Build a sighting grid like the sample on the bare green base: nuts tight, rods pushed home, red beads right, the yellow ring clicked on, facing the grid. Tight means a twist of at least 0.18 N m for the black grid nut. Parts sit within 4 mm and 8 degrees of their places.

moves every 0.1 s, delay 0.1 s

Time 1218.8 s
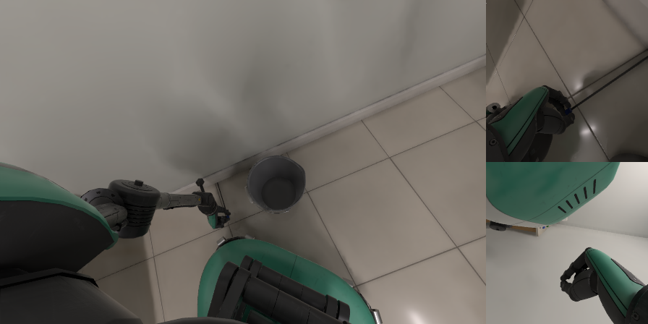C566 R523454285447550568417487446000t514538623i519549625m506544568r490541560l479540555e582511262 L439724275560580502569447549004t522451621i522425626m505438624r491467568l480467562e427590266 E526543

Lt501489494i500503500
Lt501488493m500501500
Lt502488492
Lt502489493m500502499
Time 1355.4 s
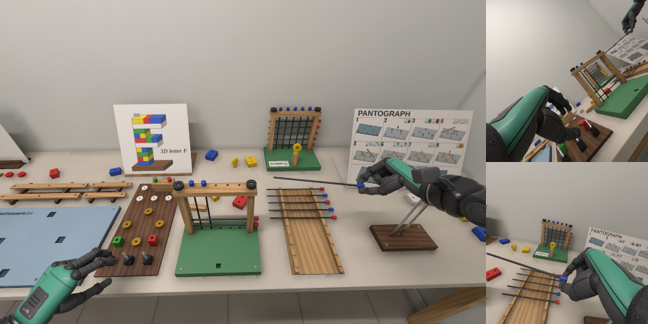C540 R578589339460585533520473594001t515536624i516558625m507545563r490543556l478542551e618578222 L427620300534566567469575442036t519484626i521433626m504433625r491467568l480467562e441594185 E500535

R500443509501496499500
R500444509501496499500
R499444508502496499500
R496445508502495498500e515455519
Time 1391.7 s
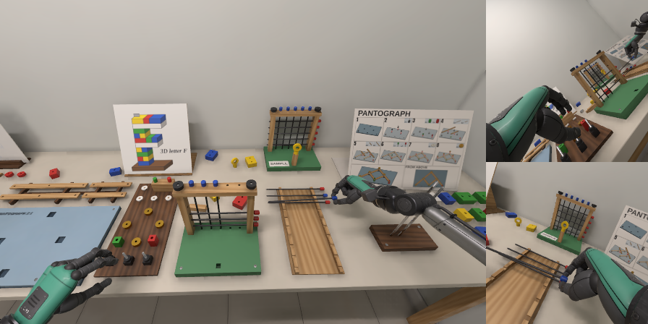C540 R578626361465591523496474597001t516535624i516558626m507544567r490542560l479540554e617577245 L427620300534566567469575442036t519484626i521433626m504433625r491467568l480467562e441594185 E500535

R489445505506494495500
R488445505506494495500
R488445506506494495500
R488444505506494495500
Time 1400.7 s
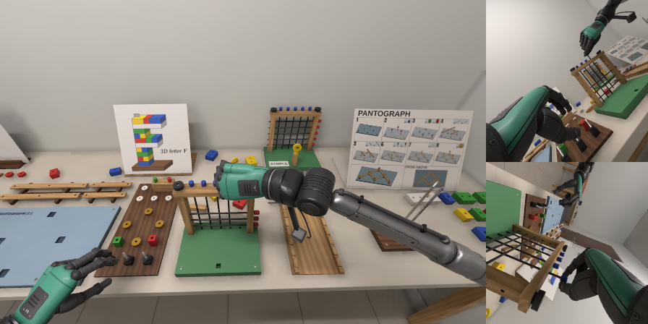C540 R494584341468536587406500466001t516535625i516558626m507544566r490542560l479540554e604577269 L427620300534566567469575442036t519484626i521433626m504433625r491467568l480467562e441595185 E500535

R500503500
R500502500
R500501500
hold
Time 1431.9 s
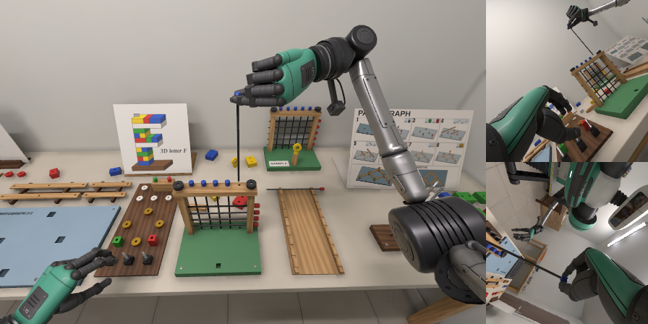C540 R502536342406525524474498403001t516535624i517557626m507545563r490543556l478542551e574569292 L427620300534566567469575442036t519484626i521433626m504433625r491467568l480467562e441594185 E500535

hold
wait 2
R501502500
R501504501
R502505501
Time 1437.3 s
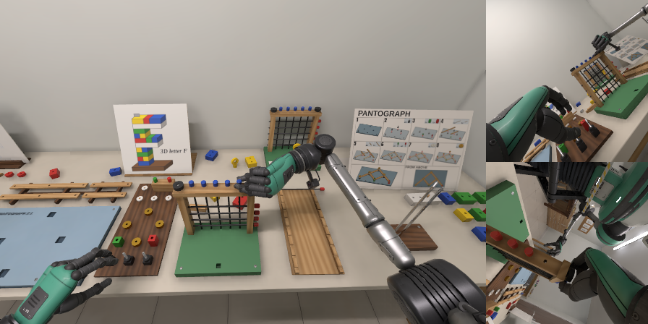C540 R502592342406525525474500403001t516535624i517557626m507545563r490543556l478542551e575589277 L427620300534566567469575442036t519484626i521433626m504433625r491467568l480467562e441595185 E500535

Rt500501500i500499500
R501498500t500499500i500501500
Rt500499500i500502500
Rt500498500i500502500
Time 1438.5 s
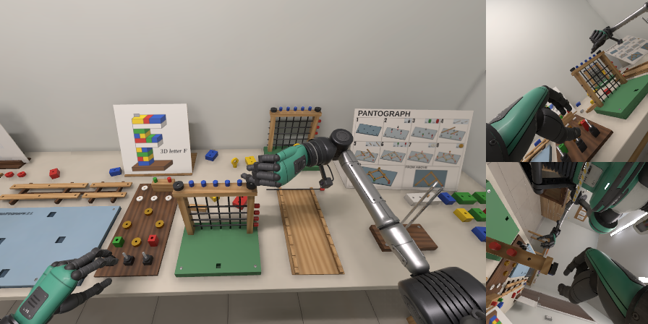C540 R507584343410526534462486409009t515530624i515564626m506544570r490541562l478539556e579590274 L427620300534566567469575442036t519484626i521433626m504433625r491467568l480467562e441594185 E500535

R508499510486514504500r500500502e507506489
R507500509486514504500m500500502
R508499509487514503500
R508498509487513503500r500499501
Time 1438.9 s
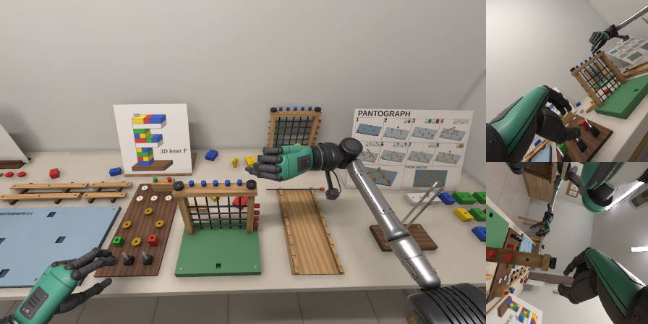C540 R511584348416530545447466422009t515530624i515564626m506544574r490541565l479539559e581592270 L427620300534566567469575442036t519484626i521433626m504433625r491467568l480467562e441595185 E500535

R508499509487513503500
R507499509487514504500
R508500509487514504500
R509500509486514503500
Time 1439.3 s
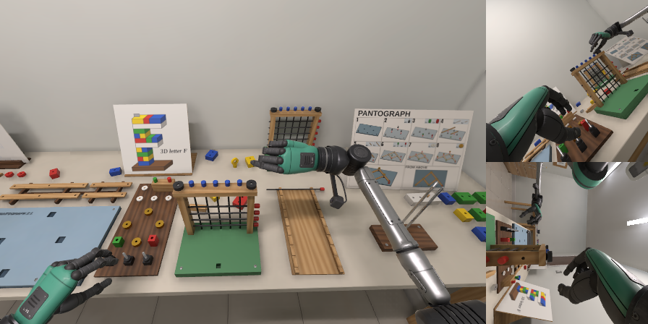C540 R514584352424536554435451442009t515530624i515564626m506544574r490540566l479539559e583595265 L427620300534566567469575442036t519484626i521433626m504433625r491467568l480467562e441595185 E500535

R510501510486514503500
R510502510487514503500
R511503510487513504500
R512503510487513503500
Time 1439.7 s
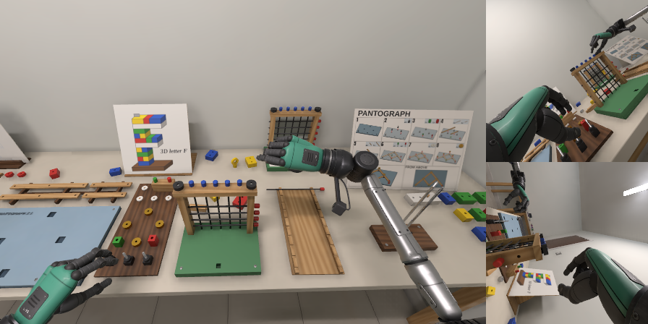C540 R519585356433544560429439466009t515530624i515564626m506544574r490540566l479539559e584597260 L427620300534566567469575442036t519484626i521433626m504433625r491467568l480467562e441595185 E500535

R513505510487514503500
R514506510487514503500
R515507510487514503500
R516508510487514503500
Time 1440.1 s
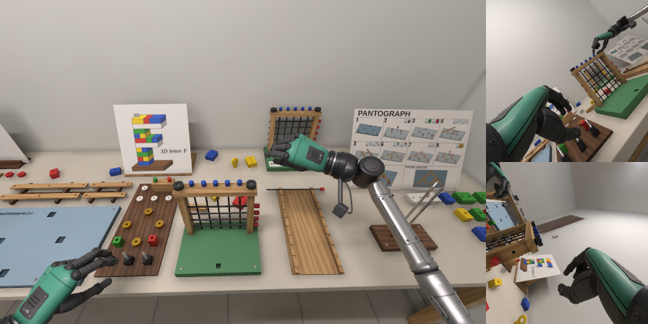C540 R525587361443553563428431492009t515530624i515564626m506544574r490540566l479539559e587598257 L427620300534566567469575442036t519484626i521433626m504433625r491467568l480467562e441595185 E500535

R516510510486514503500e512497493
R518512510486513503500e512496494
R520513511487513503500e511496495
R521514511487514503500
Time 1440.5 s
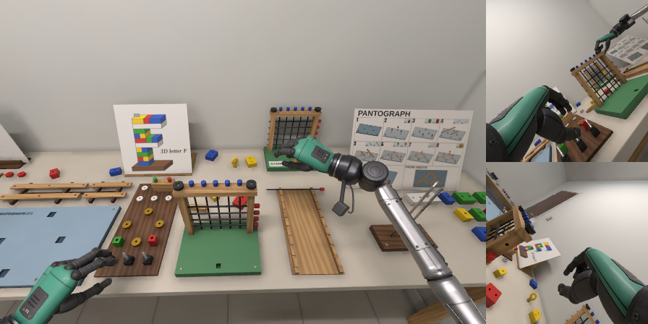C540 R532592365452563562432429520009t515530624i515564626m506544574r490540566l479539559e591597254 L427620300534566567469575442036t519484626i521433626m504433625r491467568l480467562e441595185 E500535

R522516511486514503500
R524517511486514503500
R525519511487514503500
R526521511487514503500
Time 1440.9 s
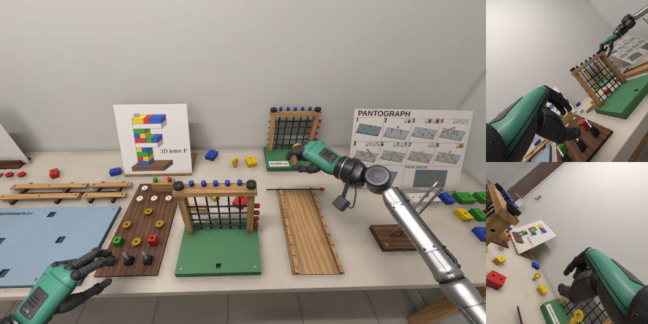C540 R542599369461572557442432546009t515530624i515564626m506544574r490540566l479539559e595595253 L427620300534566567469575442036t519484626i521433626m504433625r491467568l480467562e441594185 E500535

R527521511486514503500
R527521512486514503500
R527521512487514503500
R528521512487514503500
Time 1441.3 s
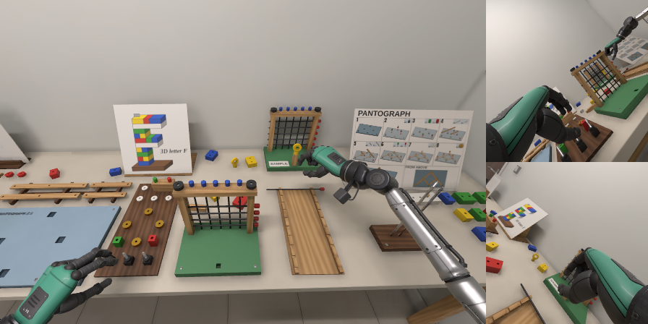C540 R553608374468581549456441568009t515530624i515564626m506544574r490540566l479539559e597593253 L427620300534566567469575442036t519484626i521433626m504433625r491467568l480467562e441594185 E500535

R528521512486514503500
R527522512486513503500
R527522512486513503500
R527522511487514503500
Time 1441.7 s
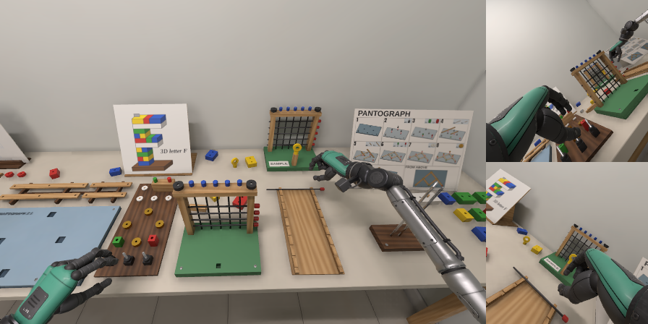C540 R565618378472588538473454585009t515530624i515564626m506544574r490540566l479539559e596593256 L427620300534566567469575442036t519484626i521433626m504433625r491467568l480467562e441594185 E500535

R528522512487514503500
R527525511487513502500
R524527511488512502500
R516527507492508501500
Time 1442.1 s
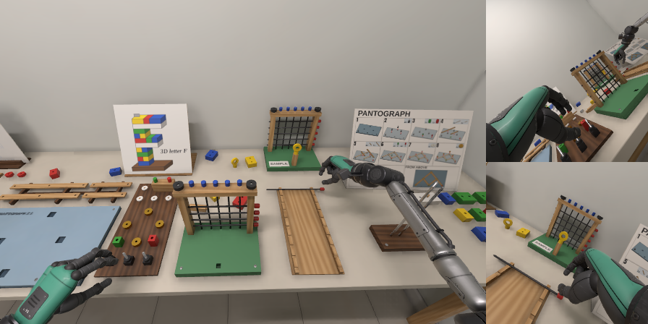C540 R576628383474593526492471595009t515530624i515564626m506544574r490540566l479539559e593591262 L427620300534566567469575442036t519484626i521433626m504433625r491467568l480467562e441595185 E500535

R508523503496504500500
R502516501
R501508500500501500500
R501503500
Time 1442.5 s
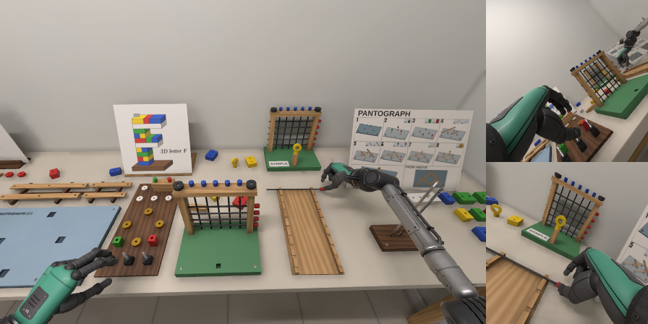C540 R579636384474594522498476597009t515530624i515564626m506544574r490540566l479539559e591590266 L427620300534566567469575442036t519484626i521433626m504433625r491467568l480467562e441594185 E500535

hold
R500501500
hold
hold
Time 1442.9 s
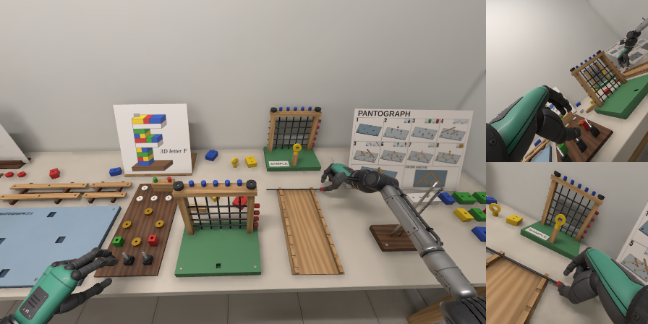C540 R579637384474594523499476597009t515530624i515564626m506544574r490540566l479539559e590590266 L427620300534566567469575442036t519484626i521433626m504433625r491467568l480467562e441594185 E500535

hold
R500501499499500500500
R500502498
R500502497
R500502497
R500501498499500500500
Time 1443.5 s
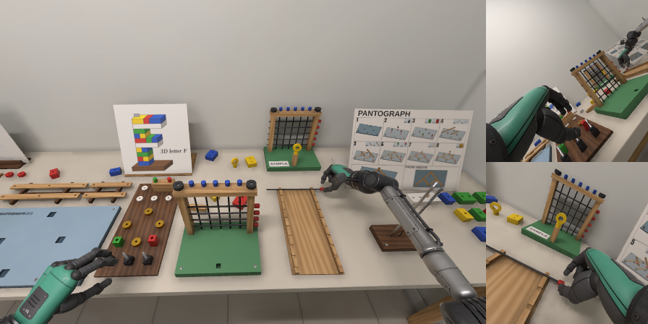C540 R579638383474594522498477597009t515530624i515564626m506544574r490540566l479539559e590591266 L427620300534566567469575442036t519484626i521433626m504433625r491467568l480467562e441594185 E500535

hold
R500500500
hold
hold
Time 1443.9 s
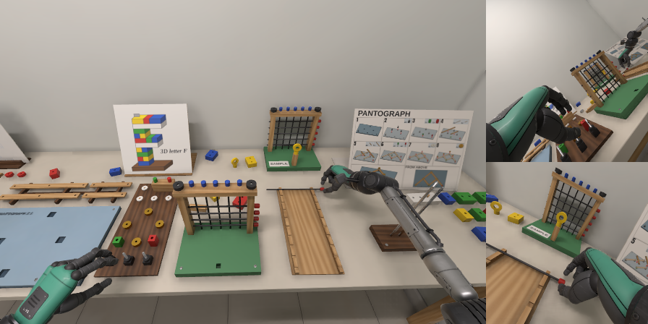C540 R579638383474594521499478597009t515530624i515564626m506544574r490540566l479539559e591591265 L427620300534566567469575442036t519484626i521433626m504433625r491467568l480467562e441594185 E500535

hold
R500500499
R500501499500501501500
R500504500
R500507502
R499508502
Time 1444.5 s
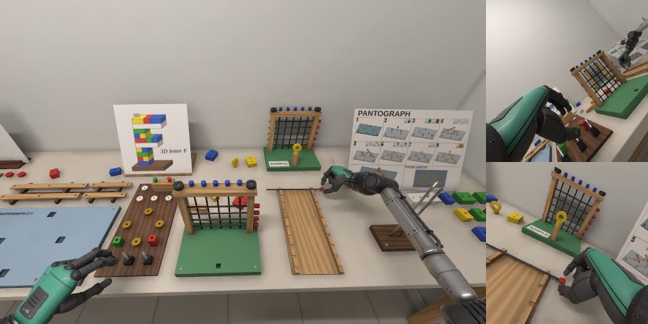C540 R579639383473594521500478598009t515530624i515564626m506544574r490540566l479539559e590591265 L427620300534566567469575442036t519484626i521433626m504433625r491467568l480467562e441594185 E500535

R499508502
R500506501
R501503501
hold
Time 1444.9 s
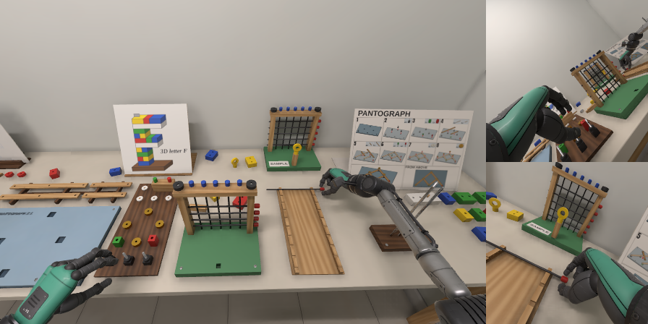C540 R579642383473594521499478598009t515530624i515564626m506544574r490540566l479539559e589591266 L427620300534566567469575442036t519484626i521433626m504433625r491467568l480467562e441594185 E500535

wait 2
Rt500505500i501493500
R500500500
Ri501493499
Rt500504500i501493499
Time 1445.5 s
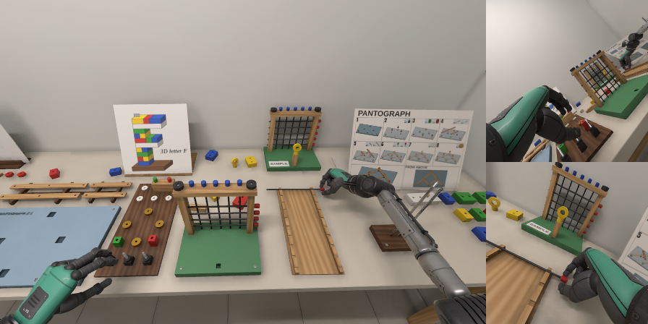C540 R579642383473594521500478598004t515533624i516560626m506544574r490540566l479539559e589591267 L427620300534566567469575442036t519484626i521433626m504433625r491467568l480467562e441594185 E500535

Rt500502499i500495498
Rt500507498i501491497m500500498r500500498l500501499
Rt501511496i502487495m500500497r500500497l501500497
Rt501512496i502489496
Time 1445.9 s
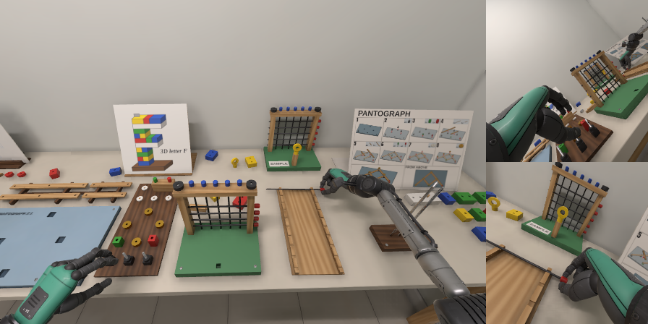C540 R579642383473594521500478597002t515533624i516557626m506544574r490540565l479539559e589591267 L427620300534566567469575442036t519484626i521433626m504433625r491467568l480467562e441594185 E500535

Rm500500497r500500497l501500497
Rm500500497r500500497l500500497
Ri502489496m500500497
Rm500500497r500500497l500500498
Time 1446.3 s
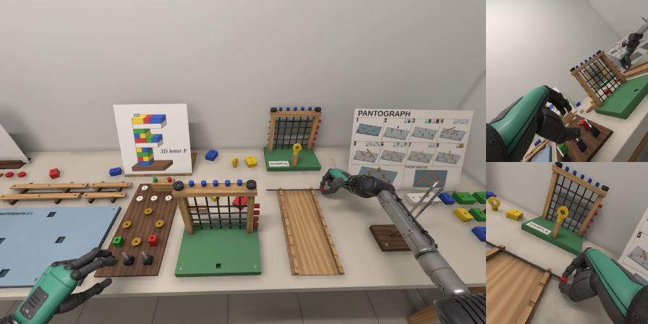C540 R579643383473594521500478598001t515534624i516557625m506544570r490540562l479539555e589591267 L427620300534566567469575442036t519484626i521433626m504433625r491467568l480467562e441594185 E500535

Rm500500497l500501498
R500498500m500500497r500501497
R500494500
R500490500m500500497l500501499
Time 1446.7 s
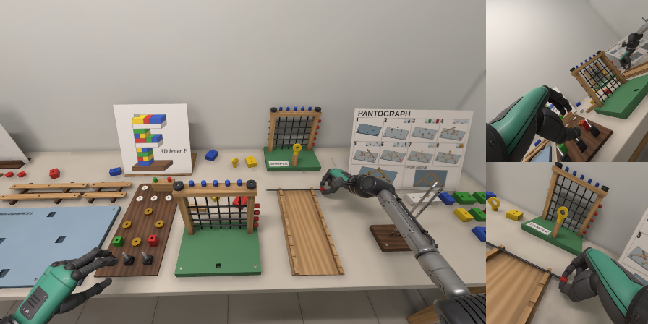C540 R579642383473594521500478598001t516534624i517557626m506544566r491541558l479540553e589591267 L427620300534566567469575442036t519484626i521433626m504433625r491467568l480467562e441594185 E500535

R500486500r499501498l500501499
R500486499
R500487500m500501498r499501499l500501499
R500490500
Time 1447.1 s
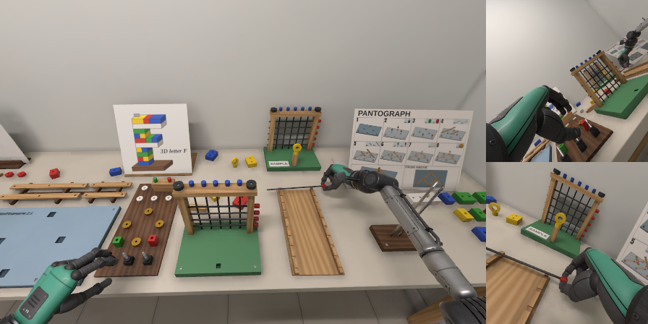C540 R579637383474594521500478597001t515534624i517557626m506544564r490542556l478541552e590590266 L427620300534566567469575442036t519484626i521433626m504433625r491467568l480467562e441594185 E500535

R500492500
R500495500
R500497500
R500498500
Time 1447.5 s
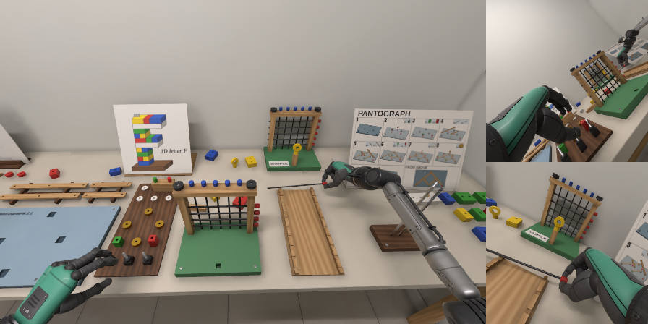C540 R579634383474594521500478597002t515534624i517557626m506545562r490542556l478542551e591590266 L427620300534566567469575442036t519484626i521433626m504433625r491467568l480467562e441594185 E500535

hold
hold
hold
R498491489497500500500
R496482477494501500500
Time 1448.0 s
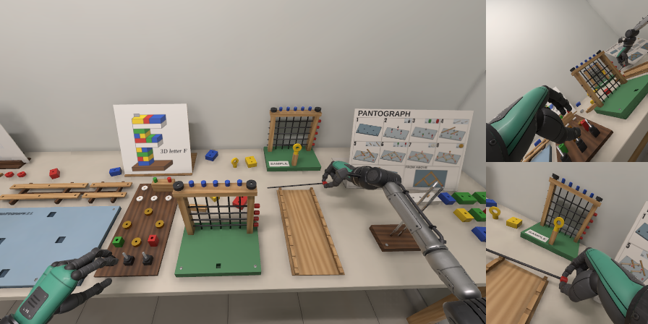C540 R579634383473594521500478597002t515534624i517557626m506545562r490542556l478542551e591590266 L427620300534566567469575442036t519484626i521433626m504433625r491467568l480467562e441594185 E500535

R495474467492501500500t503511497r500501499
R494471462491502501500
R494468459490502501500
R493468458489501501500
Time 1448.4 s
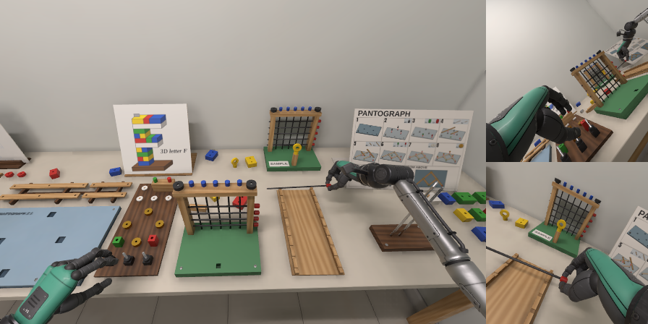C540 R578625372474596513502487599002t516534624i517557625m506545562r490543556l478542551e597591257 L427620300534566567469575442036t519484626i521433626m504433625r491467568l480467562e441595185 E500535

R493468458489501501500
R493468458489501501500
R493468458489502500500
R492470462490502500500
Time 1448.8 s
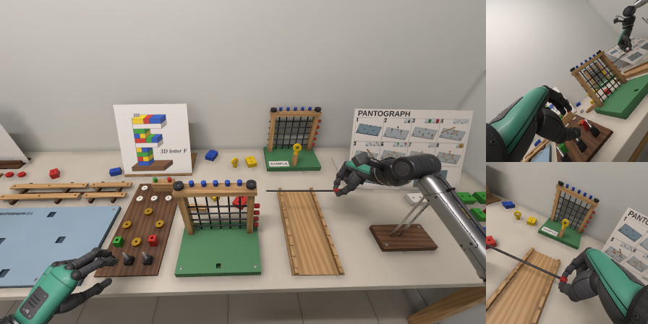C540 R575612354473596500504501600002t516534624i517557625m506545562r490543556l478542551e604589250 L427620300534566567469575442036t519484626i521433626m504433625r491467568l480467562e441595185 E500535

R487480473493501500500
R484489486
R486496495
R492498498
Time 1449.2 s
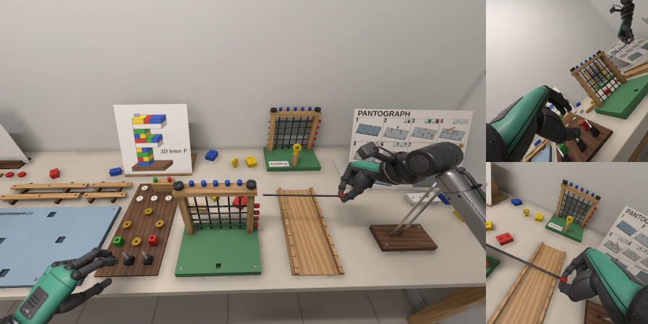C540 R570604342473596492506510599002t516534624i517557625m506545562r490543556l478542551e607587247 L427620300534566567469575442036t519484626i521433626m504433625r491467568l480467562e441595185 E500535

R496499499499499501500
hold
hold
hold
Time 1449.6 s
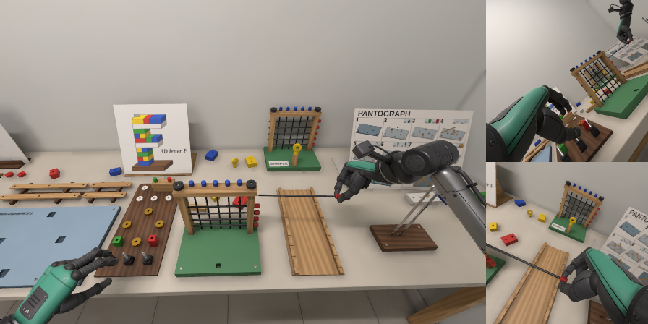C540 R568603342472596491505511599002t516534624i517557625m506545562r490543556l478542551e607588248 L427620300534566567469575442036t519484626i521433626m504433625r491467568l480467562e441594185 E500535

hold
R499499499
R499499498
R499499496
R499499495
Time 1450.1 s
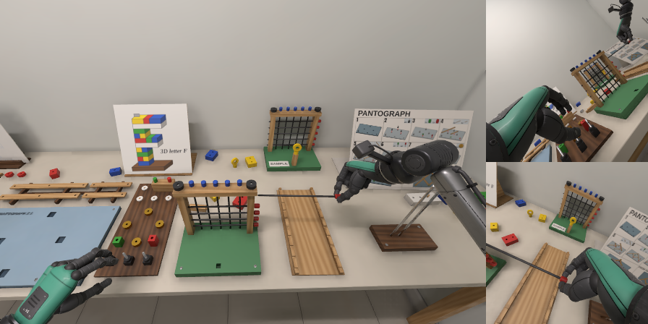C540 R567603341472596491505511599002t516534624i517557625m506545562r490543556l478542551e607588248 L427620300534566567469575442036t519484626i521433626m504433625r491467568l480467562e441594185 E500535

R498499495
R498499495
R499500496
R499500497
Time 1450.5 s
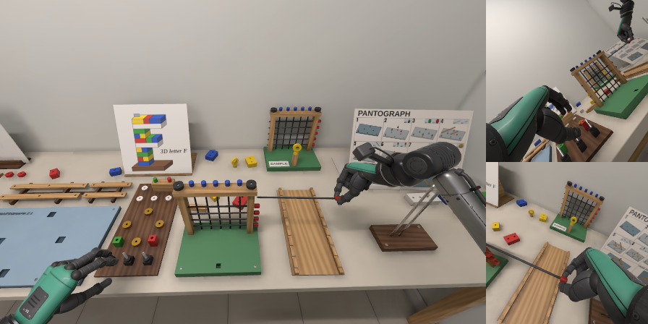C540 R567603339472596491505511599002t516534624i517557625m506545562r490543556l478542551e607588246 L427620300534566567469575442036t519484626i521433626m504433625r491467568l480467562e441594185 E500535

hold
hold
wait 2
R499499500
hold
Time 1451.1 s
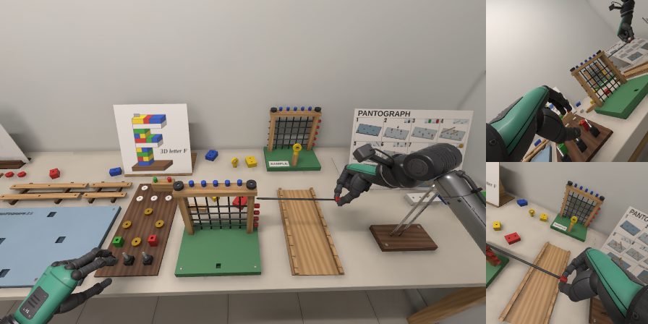C540 R566603339472596491505511599002t516534624i517557625m506545562r490543556l478542551e607588246 L427620300534566567469575442036t519484626i521433626m504433625r491467568l480467562e441594185 E500535

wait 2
R500500500
R499501500
R498501500
R498501500
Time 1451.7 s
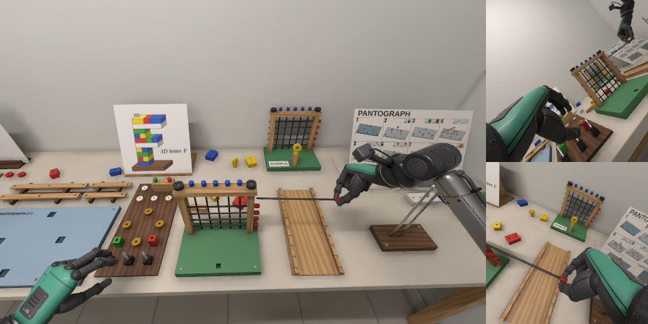C540 R566603339472596491505511599002t516534624i517557625m506545562r490543556l478542551e607588246 L427620300534566567469575442036t519484626i521433626m504433625r491467568l480467562e441594185 E500535

R497500501
R496500500
R496499500
Ri501490497
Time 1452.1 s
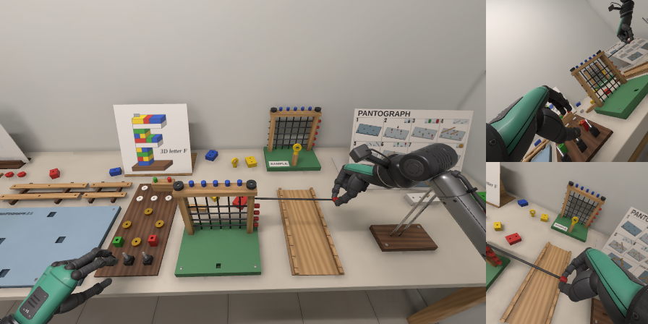C540 R565603339472596491505511599002t516534624i517557625m506545562r490543556l478542551e607588246 L427620300534566567469575442036t519484626i521433626m504433625r491467568l480467562e441594185 E500535

R499500500
hold
R499500500
hold
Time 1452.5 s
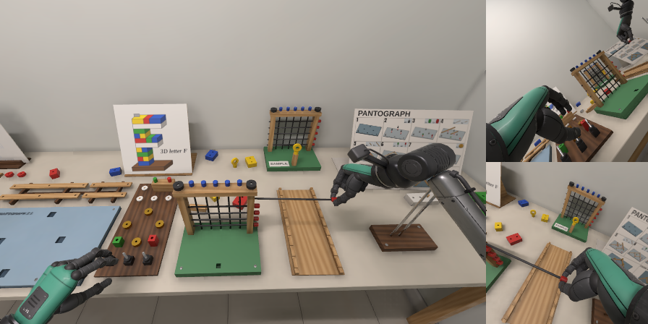C540 R564603339472596491505511599002t516535624i517558626m506545562r490543556l478542551e607588247 L427620300534566567469575442036t519484626i521433626m504433625r491467568l480467562e441594185 E500535

hold
hold
R493501503500499500500
R483503506500497501500
R471503508500496502500
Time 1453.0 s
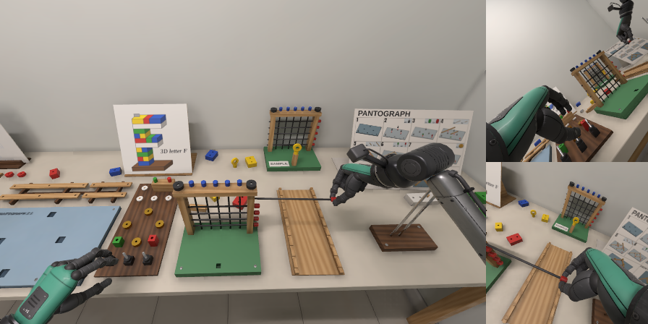C540 R563603339472596491505511599001t516535624i517558626m506545562r490543556l478542551e606588247 L427620300534566567469575442036t519484626i521433626m504433625r491467568l480467562e441595185 E500535

R462502507500496502500
R456501503
R453500500
R453499499
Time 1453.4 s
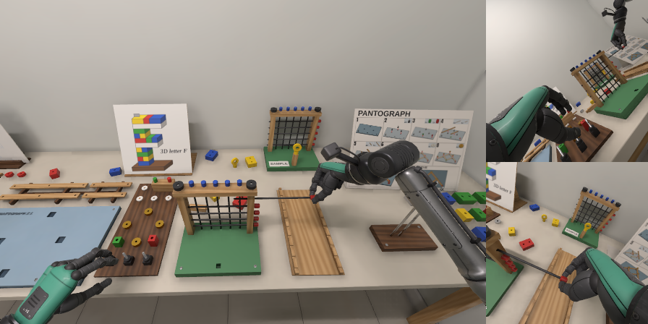C540 R549604342471595489500512599001t516535624i517558626m506545562r490543556l478542551e600591254 L427620300534566567469575442036t519484626i521433626m504433625r491467568l480467562e441594185 E500535

R455499499
R461500499
R469500499
R481500499
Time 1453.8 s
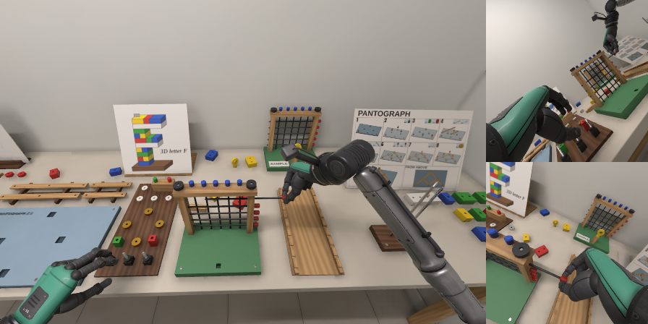C540 R531604341471595489500511599001t516535624i517558626m506545562r490543556l478542551e591594260 L427620300534566567469575442036t519484626i521433626m504433625r491467568l480467562e441594185 E500535

R489499499
R495500500
R497500500
hold
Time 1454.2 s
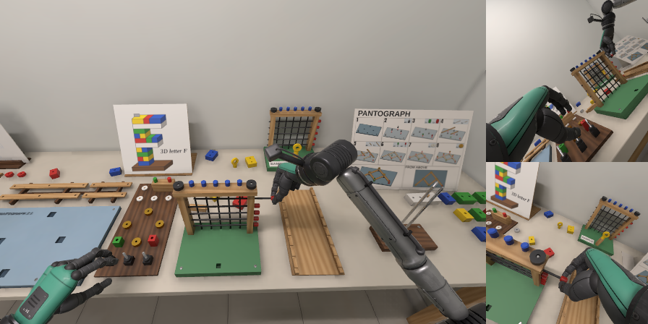C540 R525604341471595489500511599001t516535624i517558626m506545562r490543556l478542551e587594262 L427620300534566567469575442036t519484626i521433626m504433625r491467568l480467562e441594185 E500535

hold
hold
R499499500500499499500
R497499500
R496499500500499499500
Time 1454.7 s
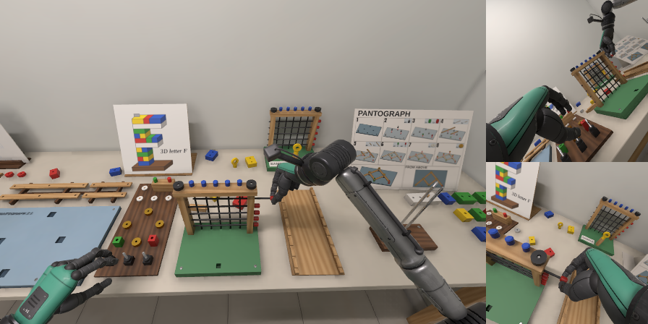C540 R524604341471595489499511599001t516535624i517558626m506545562r490543556l478542551e587594263 L427620300534566567469575442036t519484626i521433626m504433625r491467568l480467562e441594185 E500535

R496500500
R497500500
R498500500
R498499500
